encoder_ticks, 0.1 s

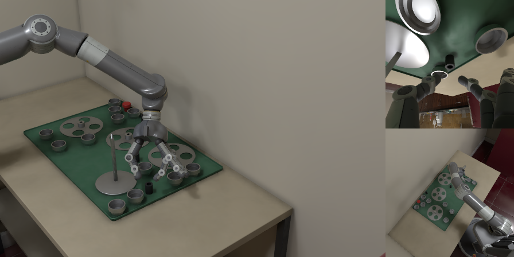R joints -30 74 -45 66 -7 75 0, 708 -65 80, -14 -53 -84, 94 -33 5, 39, tips 0 -33 176, 30 120 161, 0 30 178, -30 120 161. Torso joints 841. Base. Camera 653 -1401 999, 13 86 -49, 99 -15 0
1711,2886,1540,2794,1964,2896,2044,39,0,-33,176,30,120,161,0,30,178,-30,120,161,841,0,0,2048

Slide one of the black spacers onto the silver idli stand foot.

1721,2917,1538,2750,1961,2935,2068,40,0,-33,176,30,123,158,0,30,178,-30,123,158,841,0,0,2048
